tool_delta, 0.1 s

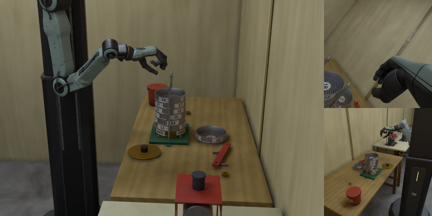R -15 555 2010, 53 82 22, 77 -57 28, 20, tips 19 37 148, 31 75 150, 8 76 149, -13 48 80. Base. Camera 985, 0 35 94, 100 0 0

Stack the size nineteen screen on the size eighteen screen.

R503501500500500500501t500499500i500501500m500500500r500500499 B503500501
